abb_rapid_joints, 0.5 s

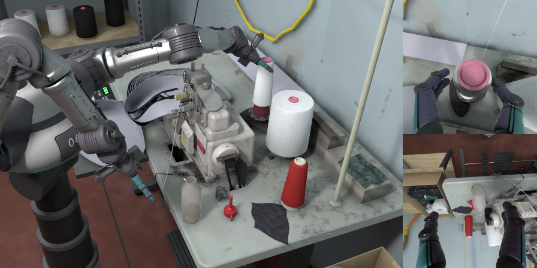R joints 162 -20 36 132 -60 9 -35, 254 25 202, 31 33 -89, -73 68 0, 83, tips 0 -50 96, 8 49 97, -8 49 97. L joints 108 25 -65 66 100 -32 33, 350 613 215, 44 59 -68, 80 -61 0, 53, tips 0 31 96, 8 -33 97, -8 -33 97. Torso joints 324. Camera 644 -569 883, -31 73 -61, 92 39 0
T_ROB_R: MoveAbsJ [162.2,-19.8,35.7,131.6,-59.6,8.8,-35.1], vmax, fine, tool0;
T_ROB_R: g_MoveTo 83.2;
T_ROB_R: Set_thumb [0.0,-49.9,96.1];
T_ROB_R: Set_index [7.6,49.0,96.9];
T_ROB_R: Set_middle [-7.6,49.0,96.9];
T_ROB_L: MoveAbsJ [108.1,25.1,-65.0,65.7,100.4,-32.1,33.4], vmax, fine, tool0;
T_ROB_L: g_MoveTo 52.5;
T_ROB_L: Set_thumb [0.0,31.3,96.4];
T_ROB_L: Set_index [7.6,-32.6,97.1];
T_ROB_L: Set_middle [-7.6,-32.6,97.1];
Set_torso [323.9];

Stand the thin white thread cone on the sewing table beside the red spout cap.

T_ROB_L: MoveAbsJ [107.2,25.9,-64.7,63.9,99.9,-31.9,34.6], vmax, fine, tool0;
T_ROB_L: g_MoveTo 40.5;
T_ROB_L: Set_thumb [0.0,23.3,95.6];
T_ROB_L: Set_index [7.6,-22.3,95.9];
T_ROB_L: Set_middle [-7.6,-22.3,95.8];
